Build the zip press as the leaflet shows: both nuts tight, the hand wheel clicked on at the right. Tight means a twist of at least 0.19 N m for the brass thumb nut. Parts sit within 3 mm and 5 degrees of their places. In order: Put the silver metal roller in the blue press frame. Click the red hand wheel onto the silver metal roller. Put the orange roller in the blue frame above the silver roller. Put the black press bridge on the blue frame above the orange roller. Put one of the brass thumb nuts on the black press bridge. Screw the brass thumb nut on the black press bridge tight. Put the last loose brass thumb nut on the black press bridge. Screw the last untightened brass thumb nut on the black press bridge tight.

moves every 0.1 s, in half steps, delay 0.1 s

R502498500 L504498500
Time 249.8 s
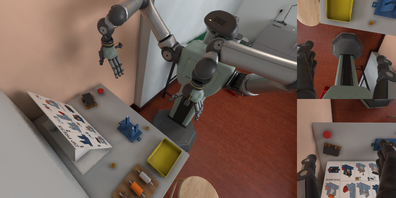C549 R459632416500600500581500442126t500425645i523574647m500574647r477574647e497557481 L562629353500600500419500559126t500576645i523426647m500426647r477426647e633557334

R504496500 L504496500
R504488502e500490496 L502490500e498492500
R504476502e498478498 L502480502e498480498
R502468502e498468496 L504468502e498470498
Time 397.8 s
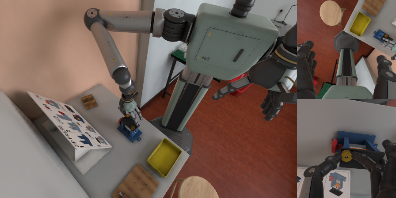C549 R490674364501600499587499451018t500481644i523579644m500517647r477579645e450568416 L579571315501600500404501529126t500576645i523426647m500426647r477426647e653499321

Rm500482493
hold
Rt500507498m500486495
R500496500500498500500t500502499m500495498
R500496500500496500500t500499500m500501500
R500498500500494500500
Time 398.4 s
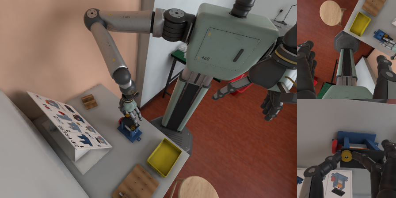C549 R490674364500600500586500450019t500481645i523578645m500517647r477577645e450569416 L579571315501600500404501529126t500576645i523426647m500426647r477426647e653499321

R502498500500488500500t500499500
R502498502500448500500t500499500m500500499e500496494
R502498502498406500500t500496500i500503498m500503500r500503499
R502498502498386500500t500494500i500510495m500506499r500510495
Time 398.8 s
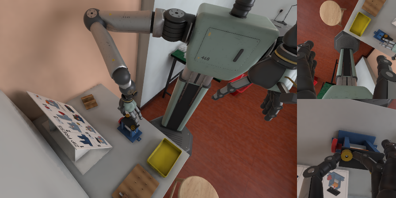C549 R490674363501600500594499466022t500480645i523578645m500519647r477577645e450568416 L579571315501600500404501529126t500576645i523426647m500426647r477426647e653499321

R502498502498382500500i500516491m500506500r500516491
R502498502498382500500t500497500i500516490m500503500r500514492e500492492
R502498502498384502500i500513491r500514491
R502498500498382502500i500510492m500499500r500511492
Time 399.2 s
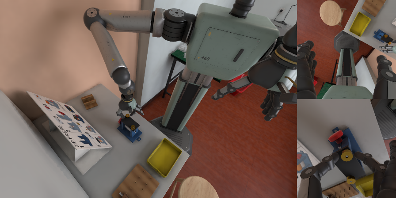C549 R490674364501600500586499550033t500474645i523592638m500525647r477591638e450567416 L579571315501600500404501529126t500576645i523426647m500426647r477426647e653499321

R504500502500382500500
R502498502500382500500i500504497r500505496
R502498502498384500500i500502498
R502498502498382500500
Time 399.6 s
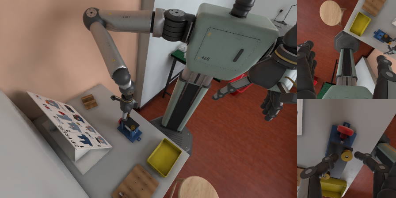C549 R490674363501600501515499599032t500474645i523602630m500524647r477601630e450567415 L579571315501600500404501529126t500576645i523426647m500426647r477426647e653499321

R502498502498382500500e502496492
R502498502498382500500i500503497
R502498500498384500500i500504496
R502498502498384500500i500504496
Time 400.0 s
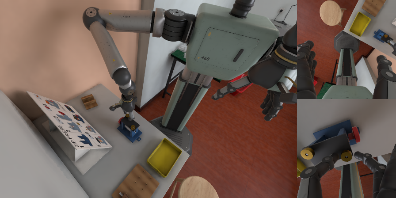C549 R490674363500600501433500574032t500474645i523599633m500524647r477603629e450567414 L579571315501600500404501529126t500576645i523426647m500426647r477426647e653499321

R502498502498384500500i500504496
R502498502498384500500i500504496e502496494
R502498502498390500500i500504496
R504498502498432500500
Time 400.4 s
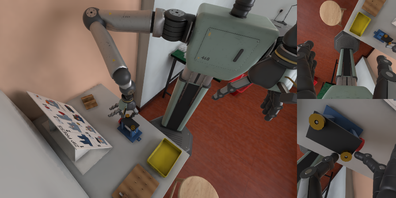C549 R490674364500600500400500495032t500474645i523599633m500524647r477603629e450567414 L579571315501600500404501529126t500576645i523426647m500426647r477426647e653499321

R504498502500476500500
hold
Ri500504496
Rt500501500m500498500
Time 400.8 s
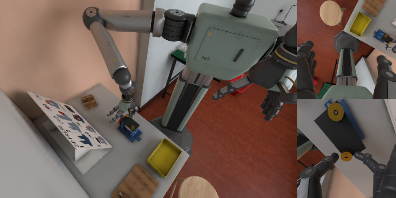C549 R490674364500600500406500465032t500474645i523598633m500524647r477603629e450567414 L579571315501600500404501529126t500576645i523426647m500426647r477426647e653499321

Rt500504500m500495500
Rm500495500
R502498502500502502500t500504500m500495500
R502498502500504502500t500504500m500495500
Rt500504500
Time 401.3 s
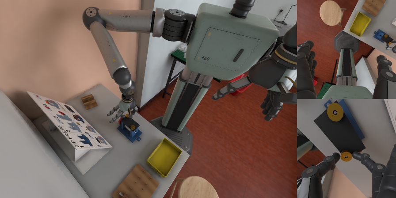C549 R490674363500600500406500466024t500478645i523598633m500519647r477603629e450567414 L579571315501600500404501529126t500576645i523426647m500426647r477426647e653499321

R502500500500510500500t500502500m500499500
R502500502500550500500t500507498i500503497m500487495r500498502
R502498502500594500500t500514494i500499500m500476489r500494505
R502498502500614500500t500517493i500497503m500473487
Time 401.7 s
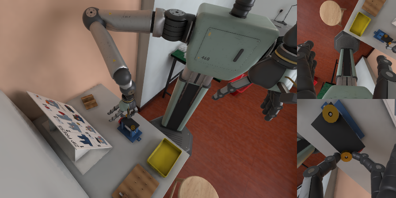C549 R490674363499600500402500482020t500480645i523598633m500517647r477603629e450567414 L579571315501600500404501529126t500576645i523426647m500426647r477426647e653499321

R502498502502618500500t500515493i500496503m500476488r500494505e500500496
R502496500502618500500t500515494i500496503m500476489r500494505
R502496500500618500500i500496503m500477490r500494505
R502496500500618500500i500495503r500493505
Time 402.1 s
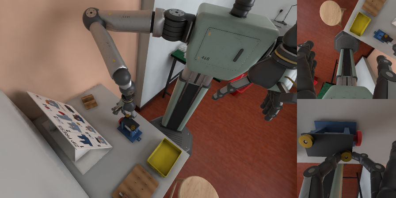C549 R490674364500600501423499564017t500481644i523593637m500516646r477596635e450567414 L579571315501600500404501529126t500576645i523426647m500426647r477426647e653499321

R502496500500620500500i500497502e500496498
R502496500502620500500t500514495
R502496500502618500500i500497502m500477490r500497502
R502496500500618502500i500498501m500477490r500497502
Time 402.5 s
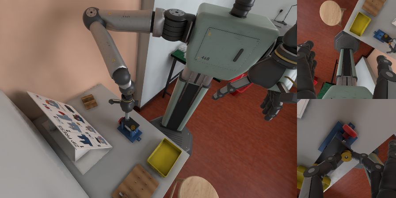C549 R490674364501600501503499600017t500481644i523589640m500516646r477589640e450567415 L579571315501600500404501529126t500576645i523426647m500426647r477426647e653499321

R502496500500618502500t500513495m500478490
R502496500500618500500
R502496500500618500500t500512496i500498501m500479491
R502496500502618500500t500511496i500497502r500501499e500496494
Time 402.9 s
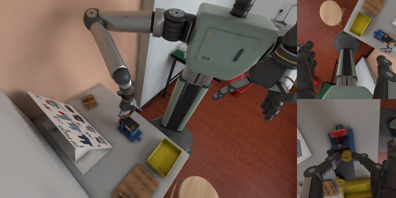C549 R490674364500600500579500561017t500481644i523587641m500517646r477586642e450568416 L579571315501600500404501529126t500576645i523426647m500426647r477426647e653499321

R502496500502618500500i500497502m500480492
R500496500500618500500r500500499
R500496500500610500500m500481492r500497501
R500496500500570500500i500501499r500496502
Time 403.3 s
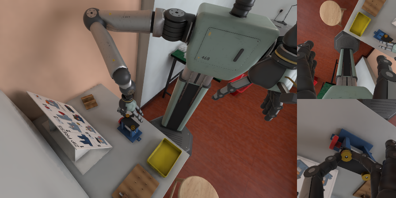C549 R490674364500600500599500488018t500481644i523584643m500517647r477587641e450568416 L579571315501600500404501529126t500576645i523426647m500426647r477426647e653499321

Rt500510496m500481492r500494503
Ri500500499r500494503
Ri500498501
Rt500508498m500486495r500498501
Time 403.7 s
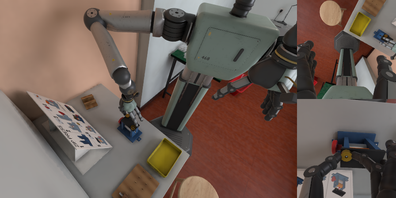C549 R490674364501600499586499448018t500481644i523584642m500517647r477581644e450568416 L579571315501600500404501529126t500576645i523426647m500426647r477426647e653499321

R500498500500500502500t500503499i500500501m500495498r500501499
R500498500500502502500t500499500i500501499m500501500r500503499
R500496500500500500500i500501499
R502498500500496500500t500499500
